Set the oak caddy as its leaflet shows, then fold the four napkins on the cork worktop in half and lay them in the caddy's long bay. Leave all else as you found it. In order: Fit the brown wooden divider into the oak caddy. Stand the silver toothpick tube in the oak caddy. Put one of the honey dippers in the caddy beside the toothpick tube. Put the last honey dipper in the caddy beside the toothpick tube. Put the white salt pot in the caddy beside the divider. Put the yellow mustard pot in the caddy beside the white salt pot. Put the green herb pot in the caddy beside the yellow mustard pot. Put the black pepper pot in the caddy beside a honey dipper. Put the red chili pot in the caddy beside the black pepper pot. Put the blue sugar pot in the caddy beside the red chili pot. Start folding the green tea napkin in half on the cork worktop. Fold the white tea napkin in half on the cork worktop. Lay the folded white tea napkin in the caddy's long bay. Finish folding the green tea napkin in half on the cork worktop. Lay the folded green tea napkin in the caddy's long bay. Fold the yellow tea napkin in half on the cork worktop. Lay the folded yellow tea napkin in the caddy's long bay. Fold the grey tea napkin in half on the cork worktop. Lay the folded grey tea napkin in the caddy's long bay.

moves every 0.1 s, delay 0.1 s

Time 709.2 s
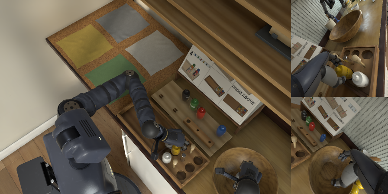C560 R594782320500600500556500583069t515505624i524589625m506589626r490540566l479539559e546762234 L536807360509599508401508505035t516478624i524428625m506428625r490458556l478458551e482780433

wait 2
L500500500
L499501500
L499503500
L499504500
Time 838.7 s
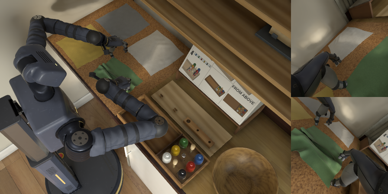C560 R470822447503600504564495577078t515500625i524593626m506594625r490540564l478539558e514777372 L463822507507600505414508450064t515492624i524414625m506414625r490459566l479461560e361776519

R524499522t500502500i500498500m500498500 L501501501
R525501523m500498500 L501501501
R525501523501500499500t500502500i500497500m500497500
R525500523t500502500 L500501500
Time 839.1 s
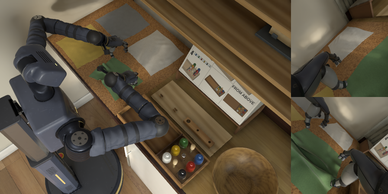C560 R481821457504600505564494577075t515502625i524591626m506592625r490540566l479539559e514775373 L463822508507600505414508450064t515492624i524414625m506414625r490459566l479461560e361777519

R524500522i500496500m500496500
R524500522501500499500t500502500 L500501501
R523502521502500499500m500497500 L500502501
R520504518t500502499i500499500 L500504500
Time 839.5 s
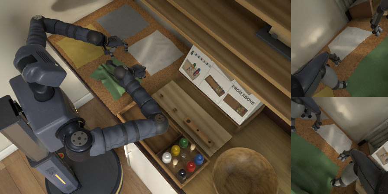C560 R491822467505600506564492577069t515504625i524587626m506588625r490540566l479539559e514774375 L463823508507600505414509450064t515492624i524414625m506414625r490459566l479461560e361777519

R516506514 L500505500
R510509509t500502500 L500506500
R506510505t500503500i500497500m500498500e497510502 L500507500
R503509503t500501500i500499500m501500500e498509500 L500508500
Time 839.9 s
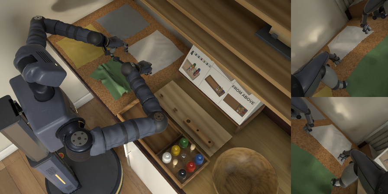C560 R497825473505600506564492577066t515506624i524587626m506587625r490540566l479539559e513776376 L463825508507600505414508450064t515492624i524414625m506414625r490459566l479461560e361778519

R502508502m500501500 L500507500
R501506500i500501500m500501500 L500505499
R500504500 L500504500
R500502500 L500503500
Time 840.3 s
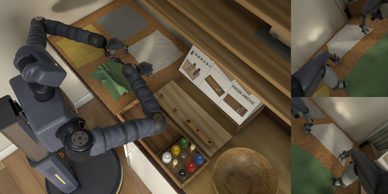C560 R498828473505600507564491577064t515507624i524586626m506587625r490540566l479539559e512777376 L463828508507600505414508450064t514492624i524414625m506414625r490459566l479461560e361778518

R500503500 Lt501500500
hold
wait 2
R501502500 L501503501t502501500
R502502501 L502502502
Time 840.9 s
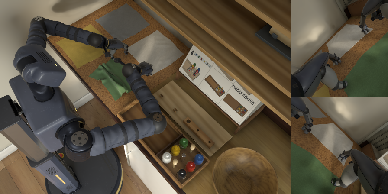C560 R498828473505600507564492577064t515507624i524586626m506587625r490540566l479539559e512778377 L463828508507600505414508450064t514492624i524414625m506414625r490459566l479461560e361778518

R503502502 L503502503500500499500
R504501502 L505502503
R505501503t500502501 L506502504
R506501503 L507502505t501496501
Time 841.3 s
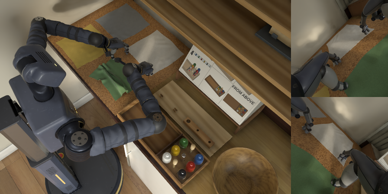C560 R499828474505600507564492576067t515504624i524586626m506587625r490540566l479539559e512777377 L465828509507600504414508450069t515498624i524414625m506414625r490459566l479461560e362779518

R505501504t499504501 L507501506t501493501
R506502504t499505500 L507501506t500492501
R506502504t499506500 L507502506t500491501
R506502504t500507500 L507502506t500492500
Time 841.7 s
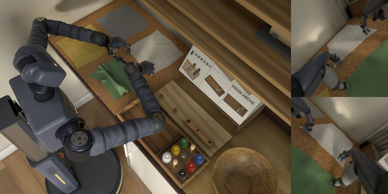C560 R501828475505600506564492576067t515504625i524586626m506587625r490540566l479539559e512777377 L467828511507600504414508450068t516496625i524414625m506414625r490459566l479461560e364779519

R506502504t500507500 L508502506t500491500
R506502504 L508502506
R506502504t499507500 L507502506t499493500
R506502504 L507502506
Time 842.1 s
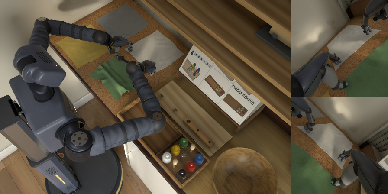C560 R503828477505600507564492576065t515506625i524586626m506587625r490540566l479539559e512777378 L470828513507600504414508450064t516493625i524414625m506414625r490459566l479461560e366780519

R506502504 L507502506
R506502504t499506499 L507502506
R506502504 L507502506
R505502505 L507502506
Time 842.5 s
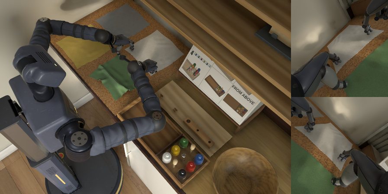C560 R504828478505600507564492576062t515510624i524586626m506587625r490540566l479539559e511777379 L472828515507600504414508450063t515492625i524414625m506414625r490459566l479461560e368781519

R505501504t500503500 L507502506
R506501504t500502500 L507502506t500495500
R506501504t501501501 L507502506
R505501504t500500501 L507502506
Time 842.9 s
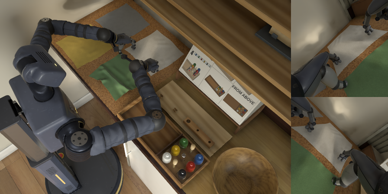C560 R506828480505600507564492576062t515509624i524586626m506587625r490540566l479539559e511776380 L475828517507600504414508450063t515492625i524414625m506414625r490459566l479461560e370781519

R504501503 L506502505t499496500
R503502502t500502500 L504502504t499496499
R503502502 L503502503
hold
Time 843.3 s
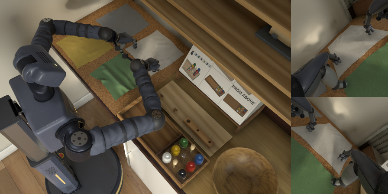C560 R507828480505600507564492576066t515506624i524586626m506587625r490540566l479539559e511776380 L476828519507600504414509450062t515490624i524414625m506414625r490459566l479461560e372782519

Lt500498500
Rt499505500
Lt500499501
L501501500
R500500500t499505500 L500500500
R500498500 L500498499t500499500
R499495500 L499495498t501500500
R496491498t500499500 L497491496t500502500
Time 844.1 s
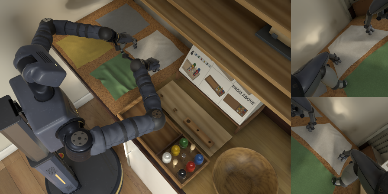C560 R508827480505600507564492576061t514510624i524586626m506587625r490540566l479539559e511776380 L476827519507600504414509450061t515490625i524414625m506414625r490459566l479461560e371781519

R491490495t501497500 L494490493
R488491492 L490491490t500502500
R484494488 L485493486
R480496484t500499500 L480496482e485492500
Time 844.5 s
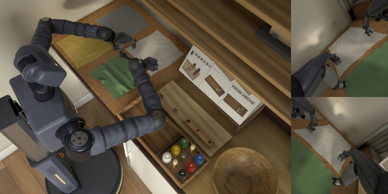C560 R504824479505600507564491576063t515508624i524586626m506587625r490540566l479539559e512774379 L474824516508600505414509450063t515492625i524414625m506414625r490459566l479461560e369780519

R477498481 L477499480e482491500
R475500479 L475500479
R474501478 L475500479
R475500479 L475500479
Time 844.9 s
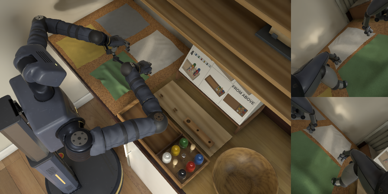C560 R494823470506600507564491576064t515508624i524586626m506587625r490540566l479539559e513775375 L463823507508600505414509450063t515492625i524414625m506414625r490459566l479461560e360776519

R477501481 L477501480
R479503483 L479503482
R483505486e499508498 L484506486
R488507490 L488508490
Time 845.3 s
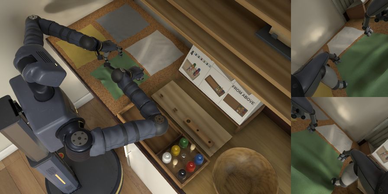C560 R485823462506600507564491576064t515508624i524586626m506587625r490540566l479539559e514776374 L454823499508600505414509450064t515492625i524414625m506414625r490459566l479461560e355775518

R493509494 L493508495
R497508497 L497507498
R499506499 L499506498
R500505500 L500505499
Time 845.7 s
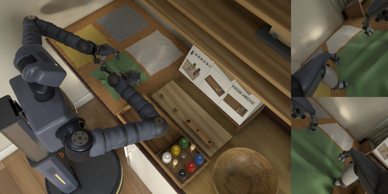C560 R481827459505600507564491576064t515508624i524586626m506587625r490540566l479539559e513779373 L451826497508600505414509450064t515492625i524414625m506414625r490459566l479461560e352775517

hold
R500502500 L500502500
Rt500499500
hold
hold
